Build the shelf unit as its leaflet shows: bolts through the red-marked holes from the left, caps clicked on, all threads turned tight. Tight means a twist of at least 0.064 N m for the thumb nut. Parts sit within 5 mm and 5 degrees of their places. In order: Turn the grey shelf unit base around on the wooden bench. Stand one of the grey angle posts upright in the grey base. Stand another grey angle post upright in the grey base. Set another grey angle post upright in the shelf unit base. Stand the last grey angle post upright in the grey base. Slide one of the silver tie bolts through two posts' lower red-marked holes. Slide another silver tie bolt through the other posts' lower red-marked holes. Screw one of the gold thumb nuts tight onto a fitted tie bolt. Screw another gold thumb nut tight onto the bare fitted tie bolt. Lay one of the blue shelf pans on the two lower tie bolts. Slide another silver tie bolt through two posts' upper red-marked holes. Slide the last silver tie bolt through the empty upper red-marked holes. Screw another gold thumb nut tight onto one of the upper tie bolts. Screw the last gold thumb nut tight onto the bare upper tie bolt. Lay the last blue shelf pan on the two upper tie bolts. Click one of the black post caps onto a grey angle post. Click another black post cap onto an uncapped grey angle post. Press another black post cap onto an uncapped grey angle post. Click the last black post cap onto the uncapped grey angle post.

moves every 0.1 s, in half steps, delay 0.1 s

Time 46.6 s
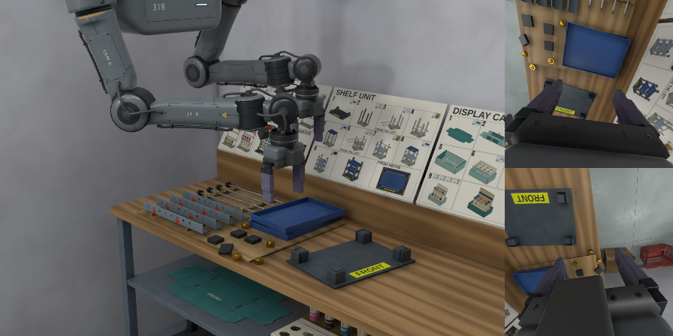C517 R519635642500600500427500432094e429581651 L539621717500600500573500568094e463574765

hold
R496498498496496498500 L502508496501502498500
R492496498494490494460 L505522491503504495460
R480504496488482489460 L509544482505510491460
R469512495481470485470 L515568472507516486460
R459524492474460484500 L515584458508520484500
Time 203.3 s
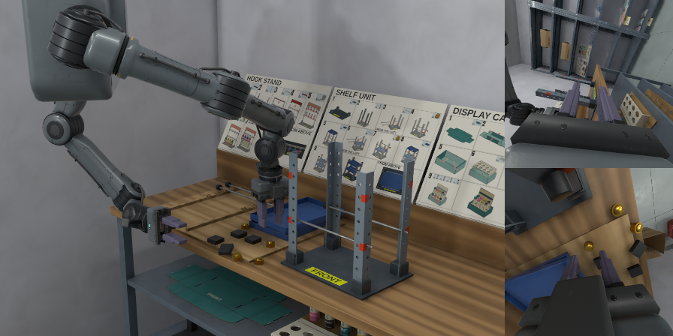C517 R512670685500600500412500453040e486568625 L453669666568496426499600494034e361611736

hold
hold
R500510500
R500522500
R498528499
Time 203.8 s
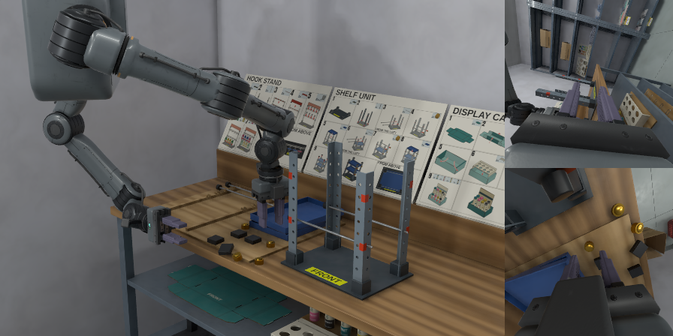C517 R513671685500600500412500453040e485569625 L454669666568496426499600494034e361611736

R500528500
R502518501
hold
R500502500
hold
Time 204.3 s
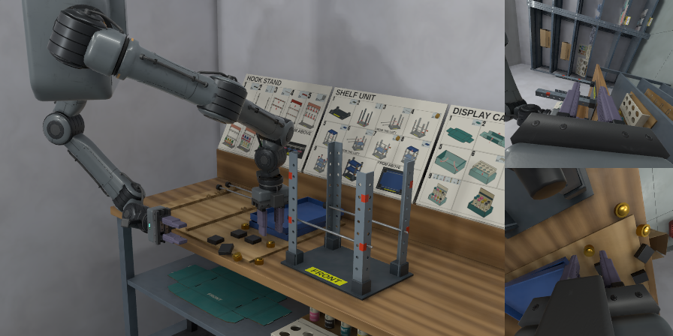C517 R512676685500600500412500453040e484571627 L453669666568496426499600494034e361611736

hold
R500508500
R499520502
R499528502
R499530502
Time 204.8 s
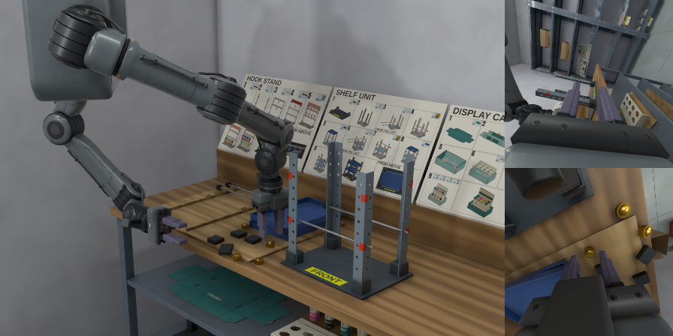C517 R512679685500600500412500453040e482573630 L453669666568496426499600494034e361611736

R499528502
R498524499
R500514500
hold
hold
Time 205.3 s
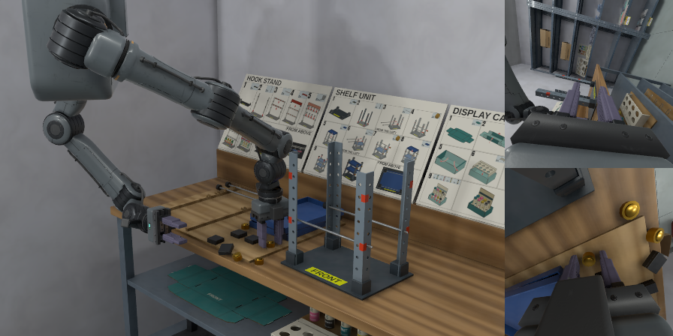C517 R512685685500600500412500453040e479576633 L453669666568496426499600494034e361611736

hold
R501500498498500499460
hold
hold
hold
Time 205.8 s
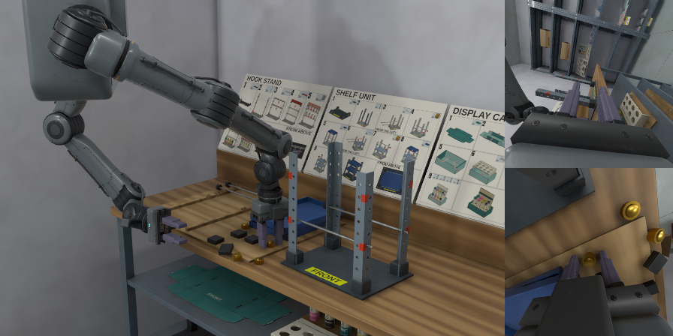C517 R512685685500600499412500453033e479576633 L453669666568496426499600494034e361611736

hold
hold
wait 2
R500482500 L501492503506500494500
R499462502502502501500 L503478511512502486500
R500440500502504501500 L509460534522506475500
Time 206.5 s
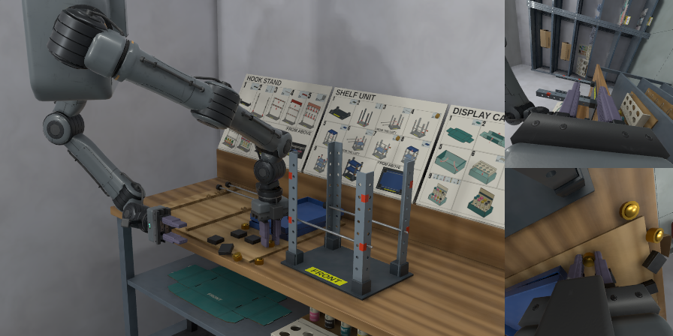C517 R512684685500600499412500453023e480575632 L454668666568496426501600495034e361611736

R490428497505508503500 L517448559529508466503
R464438488514518503500e522498398 L521444572530510464500
R435456473521530502500e504528364 L523448573529510463500
R415468460526536502500e485538352 L522450579529508461500
R402474455528536506500e467538352 L525450590529508459500
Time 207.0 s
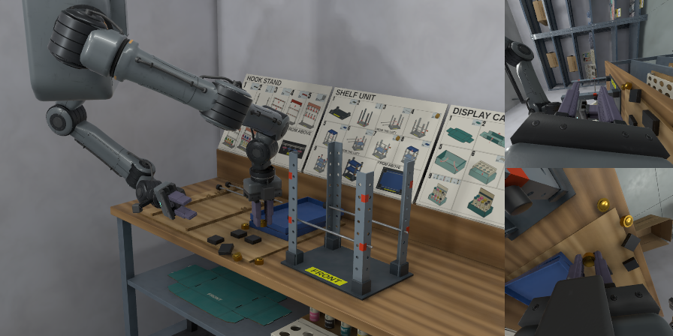C517 R502667681501599512405504470023e485575601 L459654684560496420535591522037e360605757

R396480452529538509500 L527454598531510455500
R396484448530538511500 L528458601530510452500
R396486445534538513500 L525464599528510451500
R398488441535540516500 L524472596529510450500
R403492440536540521500 L523478594529510450500
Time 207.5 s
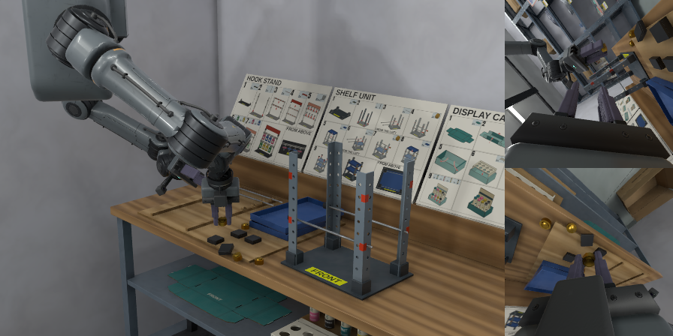C517 R477662668501593537400500503023e471581569 L465643709551496414568562538037e367598776

R414492441539540525500 L523482589527510449500
R431492443541538529500 L521490584525510448500
R449492446542534531500 L519498580523512449500
R472494451540532535500 L517502575524512447500
R490496459541528538500 L515508569524510447500
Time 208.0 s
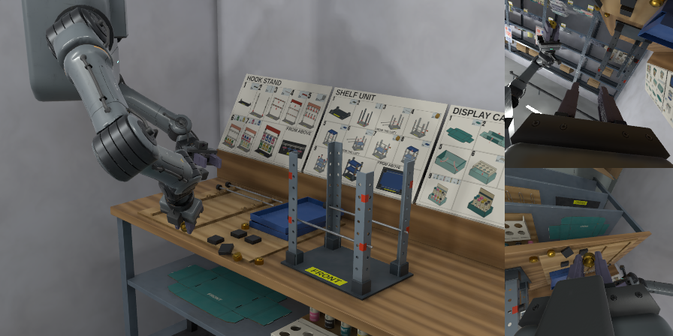C517 R456659652500574568411469533023e442575538 L471639733540497408591511539037e382587794

R511496467540522539500 L513514561520510449500
R528498476538516540500 L511518551517510450500
R536498487531510532500 L511516540514508460500
R531498496520506522500 L507512526510506473500
R519500499511504513500 L501508512506502485500
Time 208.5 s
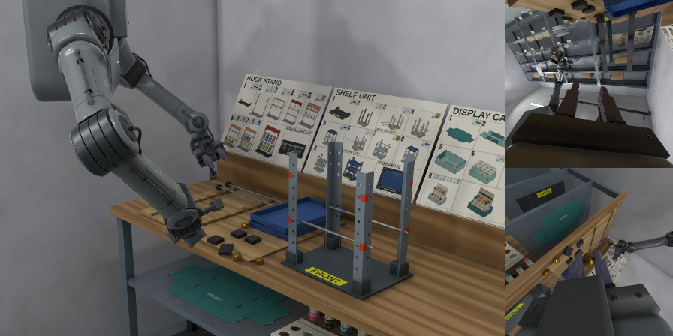C517 R460658645494545589436430530023e437572534 L475642749530497405588462529037e400579801

L499504502503500495500
R500500500 L498502499
hold
hold
hold
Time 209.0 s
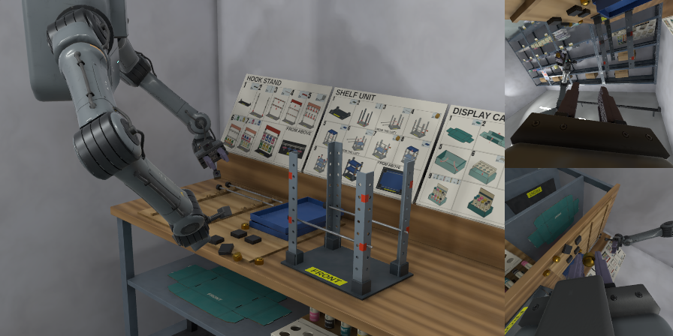C517 R462658644493540592440425528023e437574536 L475643751529498404585455527037e403578801

hold
L501502498
hold
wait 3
B502497502
B506491506
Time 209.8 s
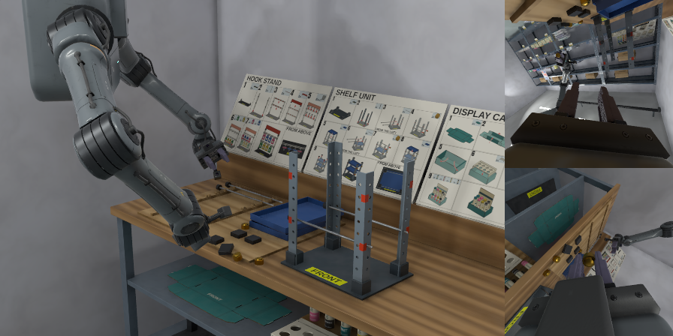C517 R462658644493540591440425528023e437574535 L475644751529498404585455527037e403578801

L501500498 B510485510
B514480513
B517474516
B521469519
B524464522
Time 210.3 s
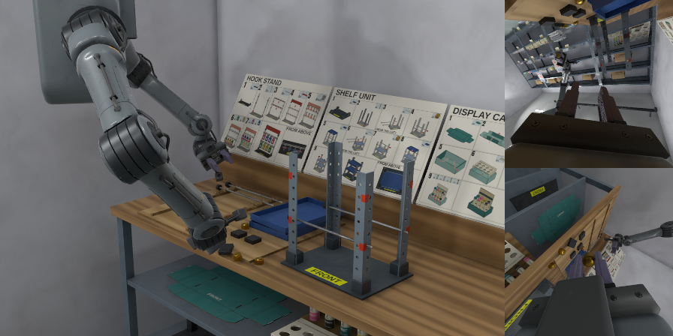C517 R471658638488540591439425525023e450574529 L479643745533498406584455531037e404578793

B527460525
B530456528
B533452530
B535449532
B536447534
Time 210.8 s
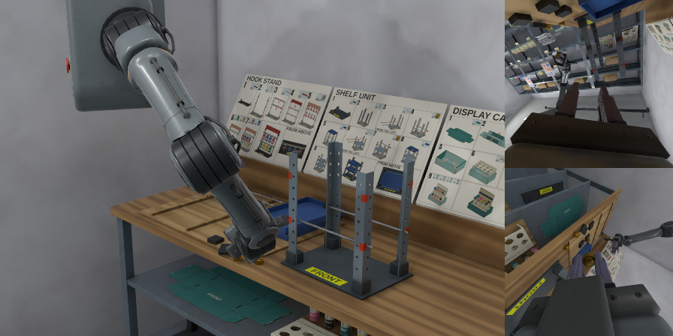C517 R493658624479540589437425518023e482574515 L490644731543498410580455539037e410578773

B538445535
B540444536
B540443536
B540442537
B540442537
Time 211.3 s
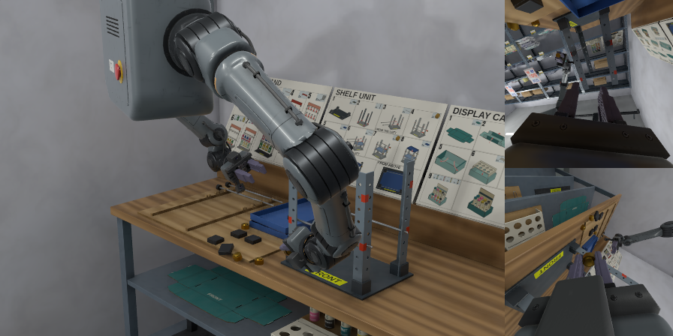C517 R527658610465540585435425509023e537574498 L507644715556498417573455551037e424578741

B540443536
B539444535
B537446534
B535449533
B533452531
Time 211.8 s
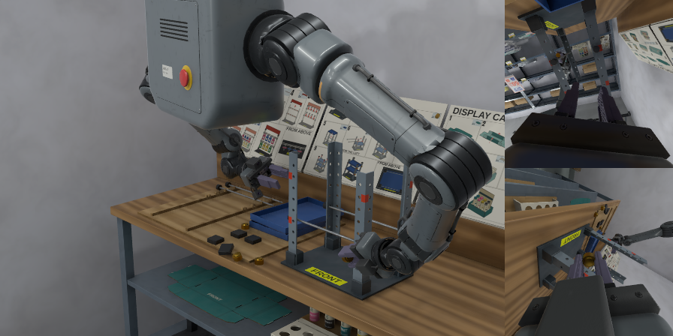C517 R557658601455540580434425500023e575574492 L524644703566498425567455560037e436578721

B531455528
B528459526
B525463523
B522467520
B518472517
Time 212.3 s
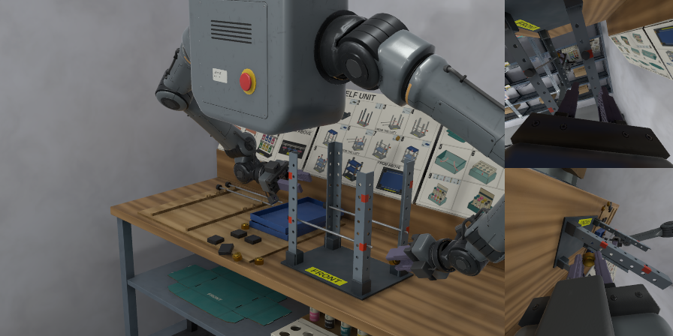C517 R583658597447540575434425493023e617574491 L539644695574498433560455567037e451578701

B514478514
B511484511
B507489507
B503495503
hold
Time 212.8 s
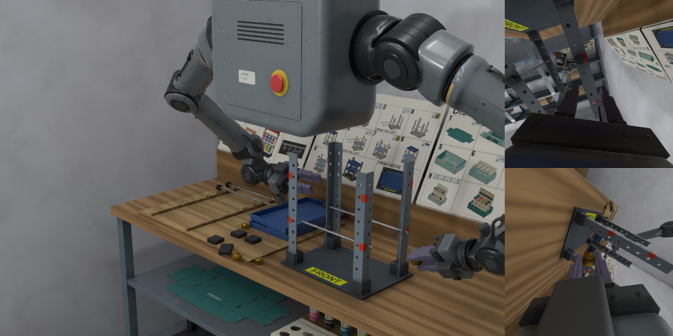C517 R591658596444540573435425491023e629574492 L544643692576498435557455569037e456578696

hold
hold
hold
hold
hold
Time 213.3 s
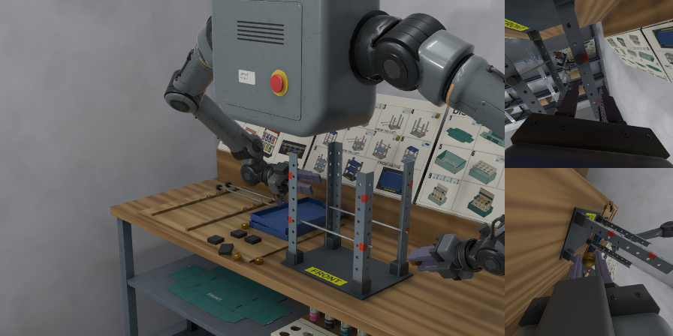C517 R591658596444540573435425491023e629574492 L544644692576498435557455569037e456578696

R510500507501500507500 L497504505507502495500
R520498517505502516500 L494510511515504488500
R536496539509500525500 L492520519525506479500
R547498561514498530500 L491530520533508472500
R551496583520498531500 L495536518538510466500
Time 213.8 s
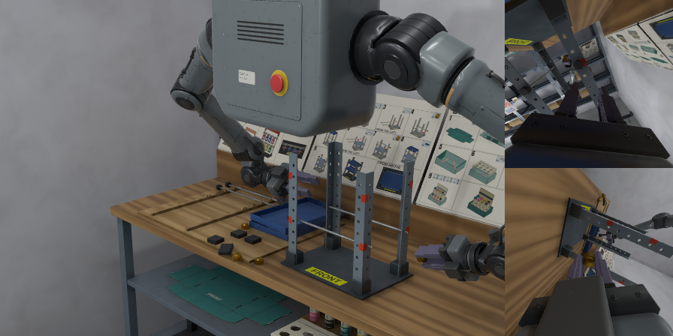C517 R599657605438524575449415486023e630580500 L542648696573499432552436556037e463577700

R541496594522498527500 L498538508540512462500
R515496592520498522500 L508536489537512465500
R491496581516498517500 L519530472529510470500
R478498559 L523518465517506484500
R480500534 L522506471505502496500
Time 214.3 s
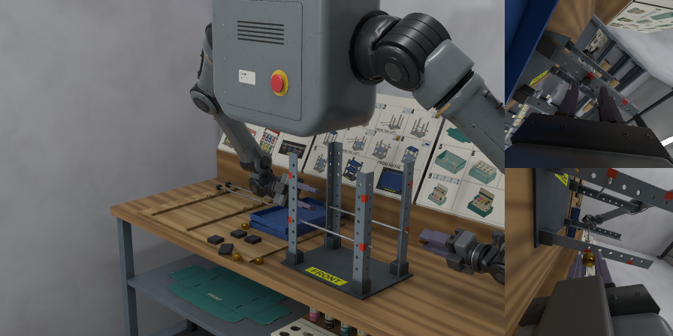C517 R602656626434500575466411471023e628593520 L544656693566500425534411530037e473580701

R488500514500500500500 L513502484
hold
hold
hold
hold
R494502508 L506500492502500501500
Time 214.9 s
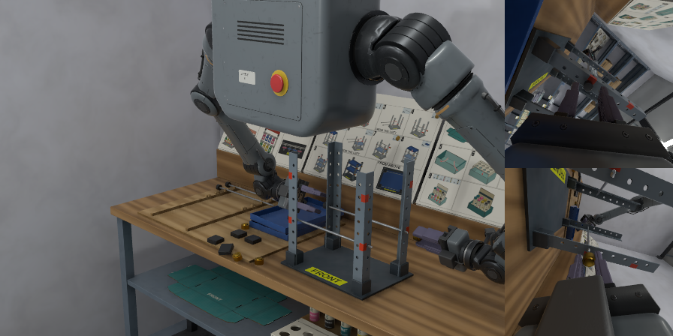C517 R600656629434500575466411471023e627595523 L547656690566500424533410529037e474581700

R488502514 L512500486
R484502517 L513500484
R487502516 L514500482
R493502510 L513500484
R498500504 L511500488
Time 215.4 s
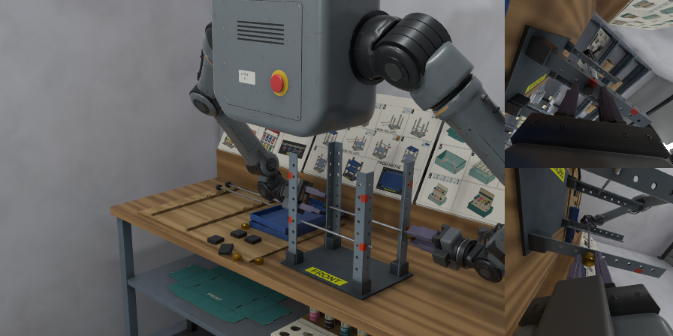C517 R597657633434500575466411471023e626596525 L550656686565501424534410529037e473581700

L506500492
hold
hold
L500500500500500500463
hold
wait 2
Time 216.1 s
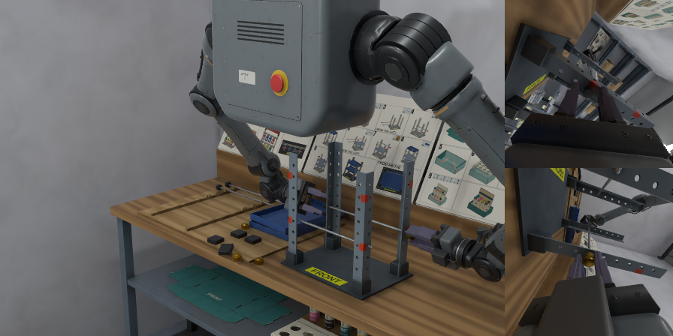C517 R597657633434500575466411471023e626596525 L551656685566501424534410529036e473582700

hold
hold
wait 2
R497500501 L503500499
R495498504500498500500 L505500496
R494498506
